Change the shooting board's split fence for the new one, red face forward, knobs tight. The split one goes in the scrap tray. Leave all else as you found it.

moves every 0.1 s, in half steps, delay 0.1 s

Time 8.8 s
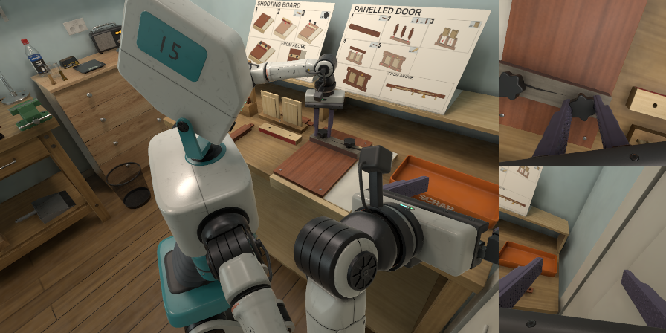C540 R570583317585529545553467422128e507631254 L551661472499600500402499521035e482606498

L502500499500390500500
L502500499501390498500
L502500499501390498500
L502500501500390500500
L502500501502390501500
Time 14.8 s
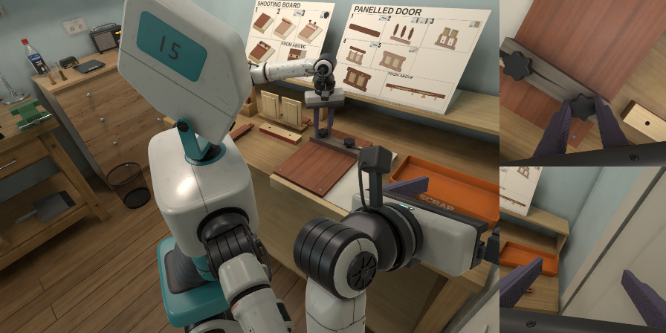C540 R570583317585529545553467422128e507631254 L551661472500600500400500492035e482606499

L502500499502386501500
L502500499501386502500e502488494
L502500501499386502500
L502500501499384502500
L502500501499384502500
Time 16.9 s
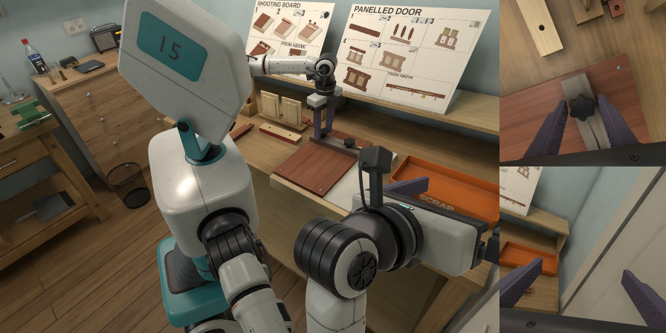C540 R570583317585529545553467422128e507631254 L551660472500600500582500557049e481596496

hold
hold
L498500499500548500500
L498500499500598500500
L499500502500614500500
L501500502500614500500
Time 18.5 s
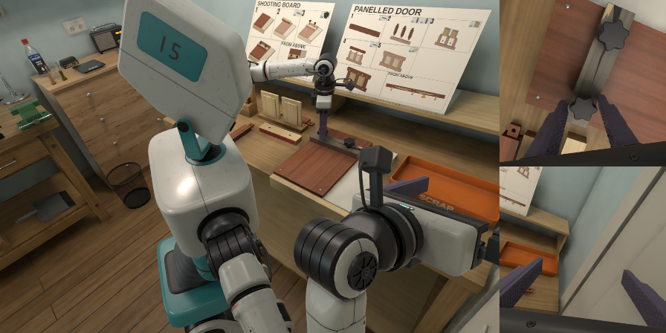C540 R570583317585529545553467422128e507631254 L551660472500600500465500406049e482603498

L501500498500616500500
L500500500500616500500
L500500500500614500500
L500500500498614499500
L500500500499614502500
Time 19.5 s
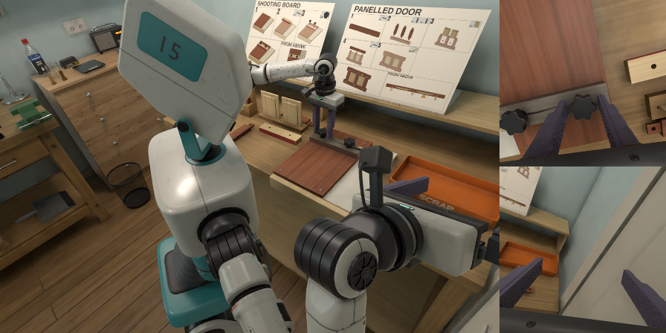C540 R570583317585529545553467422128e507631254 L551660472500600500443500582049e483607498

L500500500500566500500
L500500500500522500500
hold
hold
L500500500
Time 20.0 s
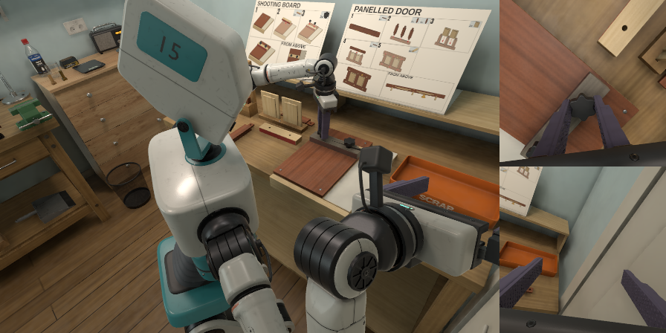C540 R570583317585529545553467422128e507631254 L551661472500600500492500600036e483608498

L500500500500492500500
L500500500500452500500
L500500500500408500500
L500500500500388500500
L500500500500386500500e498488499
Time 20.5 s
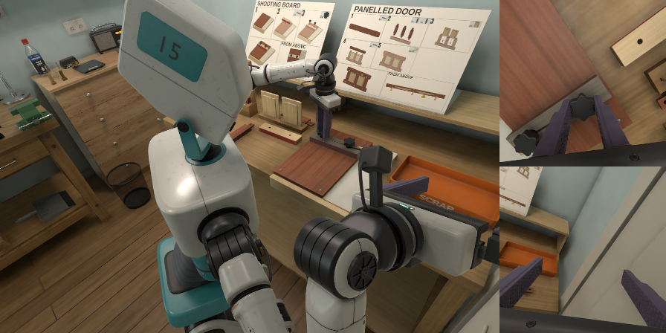C540 R570583317585529545553467422128e507631254 L551661472500600500457500590036e483608499

L500500500500386500500
L500500500500386500500
L500500500500386500500
L500500500500384500500
L502500501500384500500
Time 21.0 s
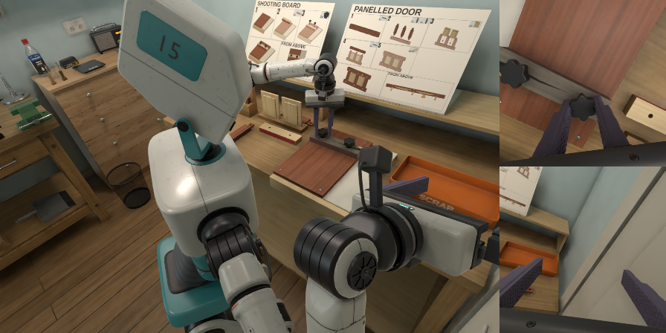C540 R570583317585529545553467422128e507631254 L551661472500600500400500504036e482606498

L502500499500386500500e499484496
L502500499500386500500
L502500501500384500500
L502500501500384500500
L502500501500386500500
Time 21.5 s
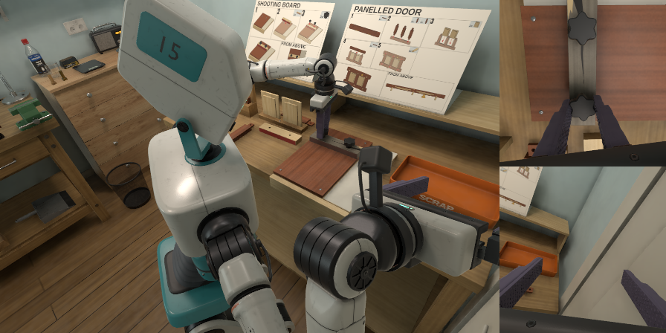C540 R570583317585529545553467422128e507631254 L551660472500600500451500413036e482603498

L502500501500386500500
L502500501502384501500
L502500501502384501500
L502500501500386500500e499484496
L502500501502386501500
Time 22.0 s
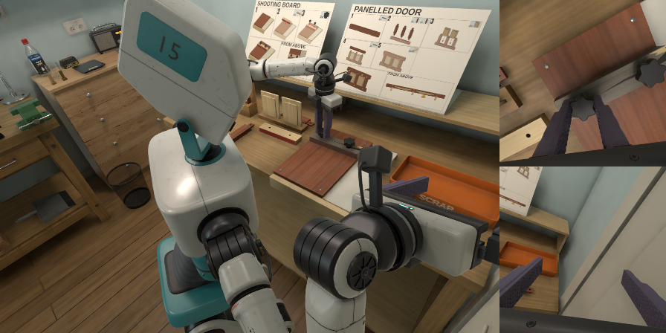C540 R570583317585529545553467422128e507631254 L551660472500600500554500416036e481601498

L502500501502386501500
L502500501502386501500
L502500501502384501500
L501500502500384500500
L501500502500394500514
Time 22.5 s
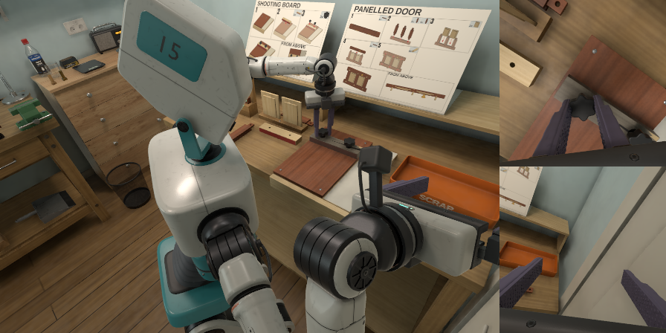C540 R570583317585529545553467422128e507631254 L551660472500600500600500509036e481598497

L502500501500434500500
L502500501500476500500
hold
L498500501500508500500
L498500499500550500500e500498500
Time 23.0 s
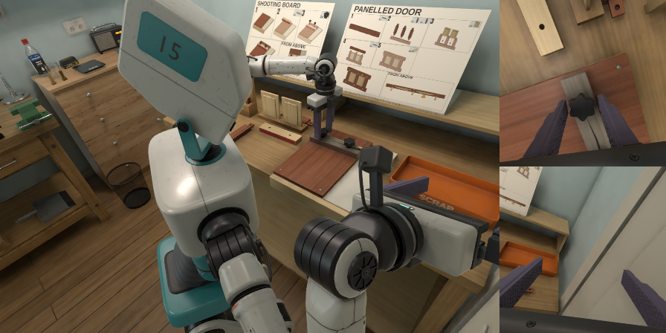C540 R571583317585529545553467422128e507631254 L552660472500600500582500558050e481597496

L500500500500592500500
L500500500500612500500
L499500502500614500500
L500500500500614500500
L500500500500614500500
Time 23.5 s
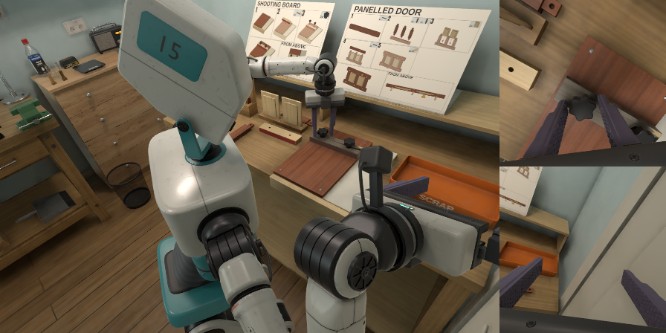C540 R570583317585529545553467422128e507631254 L551660472500600500598500482050e481599497

L501500498500616500500
L500500500500616500500
L500500500500614500500e502504501
L500500500500614500500
L500500500500614500500
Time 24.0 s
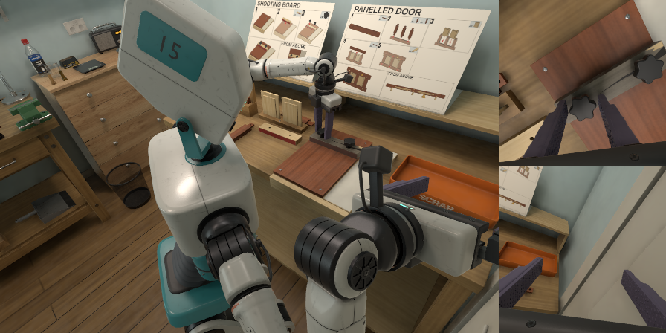C540 R570583317585529545553467422128e507631254 L551660472500600500529500404050e482602498

L500502500500614500500
L500500500500614500500
L500500500500614500500
L500500500500616500500e502500499
L500500500499616502500
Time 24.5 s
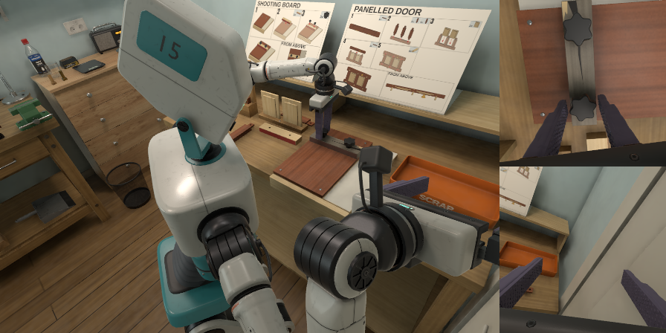C540 R570583317585529545553467422128e507631254 L551660472500600500429500430050e482604498

L500498500500614500500
L500500500500614500500
L500500500500614500500
L500502500499614502500
L500500500499614502500
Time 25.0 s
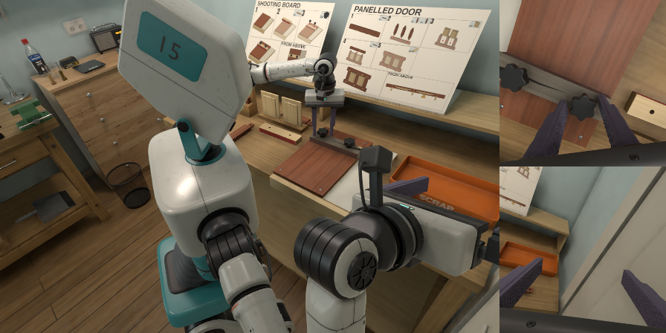C540 R570583317585529545553467422128e507631254 L551660472500600500405500531050e482606498

L500500500500614500500
L500500500500616500500e500500500
L500500500500608500477
L500500500500566500500
L500502500500522500500
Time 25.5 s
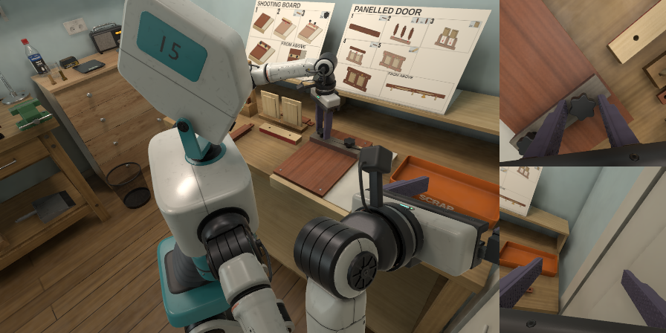C540 R570583317585529545553467422128e507631254 L551660472500600500482500598050e483607498

hold
hold
hold
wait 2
L500500500500452500500
L500500500500404500500
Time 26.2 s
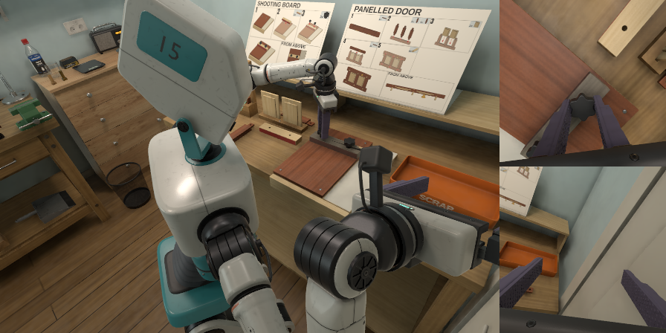C540 R570583317585529545553467422128e507631254 L551660472500600500491500600036e483608498

L500500500500386500500
L500500500500386500500
L500500500500386500500e498490499
L500500500500384500500
L500500500500384500500
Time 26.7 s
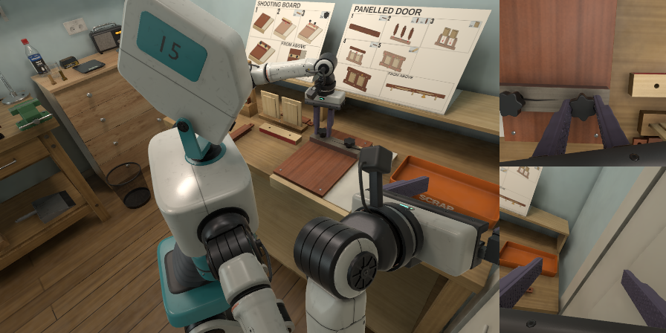C540 R570583317585529545553467422128e507631254 L551660472500600500411500546036e482606498

L500500500500386500500
L502500499500386500500
L502500499500386500500e497484497
L502500501500384500500
L502500501500384500500
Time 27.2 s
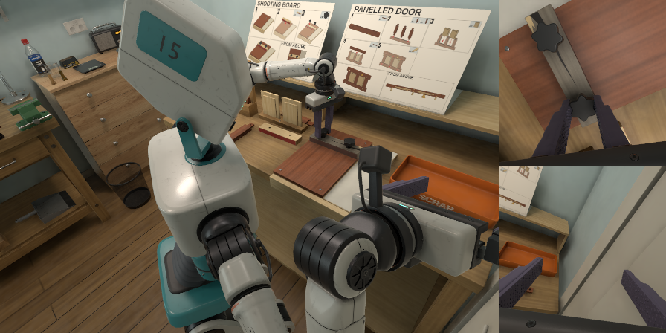C540 R570583317585529545553467422128e507631254 L551660472500600500418500442036e482604498

L502500501500386500500
L502500501502386501500
L502500501502384501500
L502500501502384501500
L502500501502386501500
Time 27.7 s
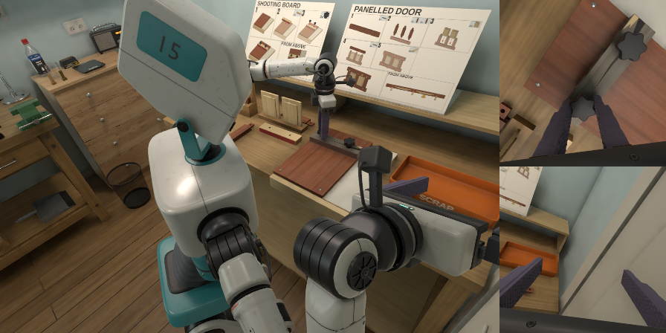C540 R570583317585529545553467422128e507631254 L551660472500600500514500401036e482602498

L502500501502386501500
L502500501502386501500e500482494
L502500501502386501500
L502500501502384501500
L502500501502384501500
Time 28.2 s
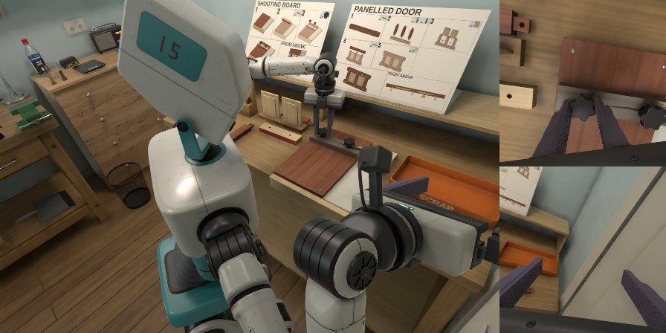C540 R570583317585529545553467422128e507631254 L551660472500600500594500466036e481599497

L502500501500386500500
L502500501500394500514
L502500501500434500500
L502500501500476500500
hold
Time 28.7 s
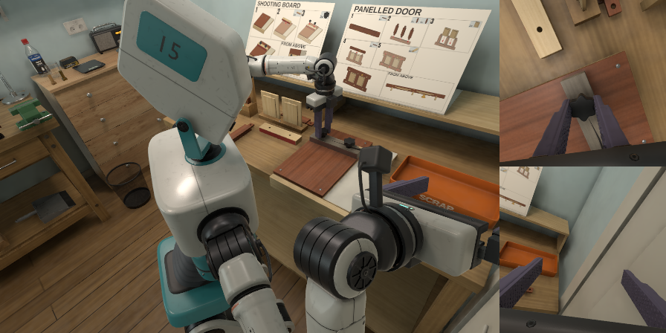C540 R570583317585529545553467422128e507631254 L551660472500600500583500556036e480597497

hold
hold
L498500499500510500500
L500500500500550500500
L499500502500592500500
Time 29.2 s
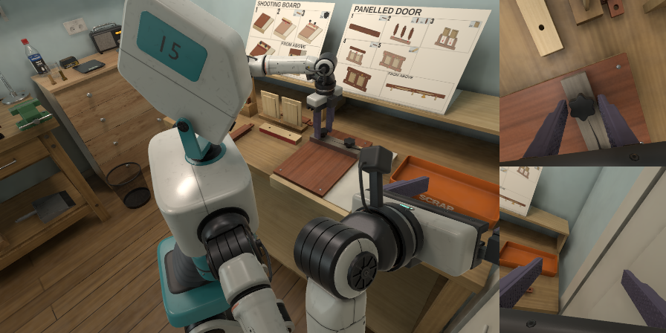C540 R570583317585529545553467422128e507631254 L551660472500600500583500555050e481597497

L499500502500610500500e501508502
L500500500500614500500
L501500498500614500500
L500500500500614500500
L500500500500614500500
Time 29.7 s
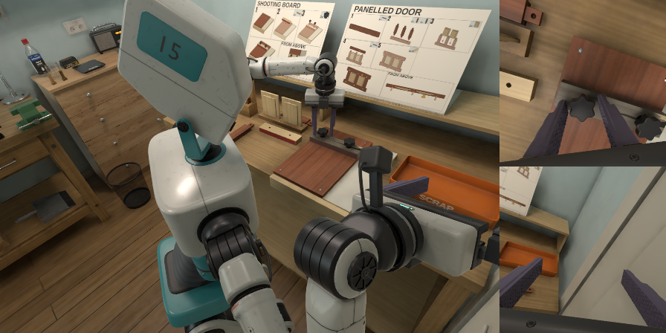C540 R570583317585529545553467422128e507631254 L551660472500600500592500461050e481600497

L500500500500616500500e502504501
L500500500500616500500
L500500500500614500500
L500500500500614500500
L500500500500614500500
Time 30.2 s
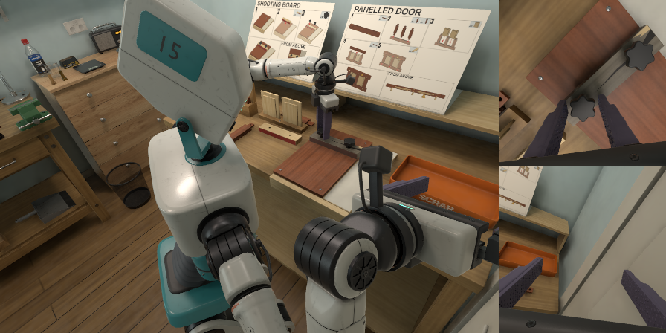C540 R570583317585529545553467422128e507631254 L551660472500600500508500400050e482602498

L500500500500614500500
L500500500500614500500
L500500500500614500500e500502500
L500500500500616500500
L500500500500616500500
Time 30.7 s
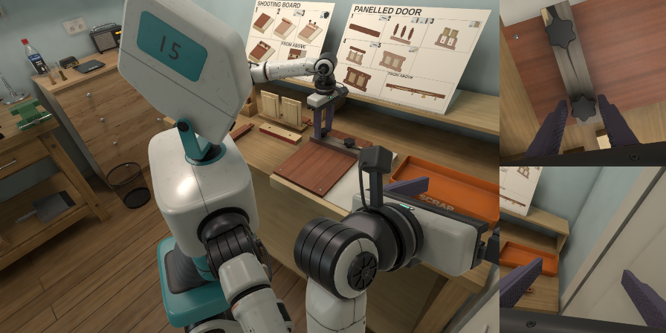C540 R571583317585529545553467422128e507631254 L551660472500600500415500447050e482604498

L500500500499614502500
L500500500499614502500
L500500500500614500500
L500500500500614500500
L500500500500614500500e500500500
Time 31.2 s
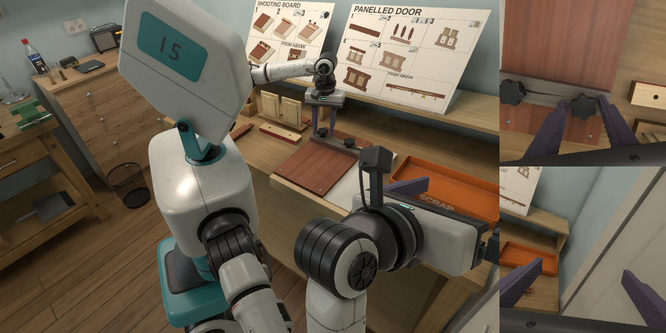C540 R571583317585529545553467422128e507631254 L551660472500600500414500551050e483607498

L500502500500614500500
L500500500500608500477
L500500500500566500500
L500500500500522500500
hold
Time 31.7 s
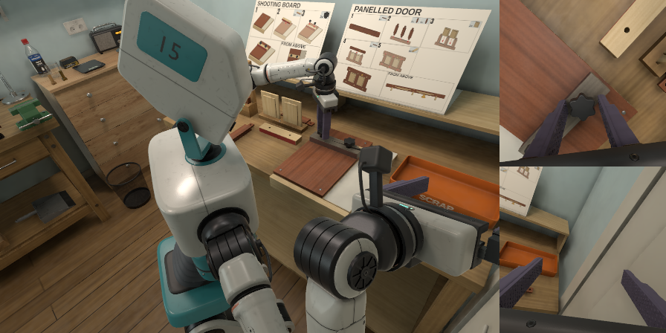C540 R570583317585529545553467422128e507631254 L551660472500600500490500599050e483608498

hold
hold
L500500500502492501500
L500500500502454501500
L500500500500410500500
